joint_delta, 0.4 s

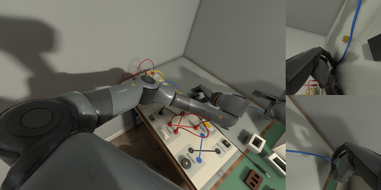R joints 93 82 -114 114 51 -64 87, 601 -361 872, -13 -21 -97, 90 -43 -3, 0, tips 17 35 107, 25 56 109, 6 45 63, -14 42 57. L joints 70 4 -83 69 27 -113 83, 584 -40 825, -5 58 -81, -95 -28 -14, 0, tips 17 -34 107, 25 -56 108, 6 -44 73, -13 -41 65. Torso joints 582. Base. Head 28 52. Camera 132 35 1330, 53 29 -79, 47 -88 -1

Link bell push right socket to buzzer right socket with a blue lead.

R507517508509519515475501t501504498i500495497m500500501r500500500 L494533526556495500506500t502489496i499510495m500500496r500500496 B500500500
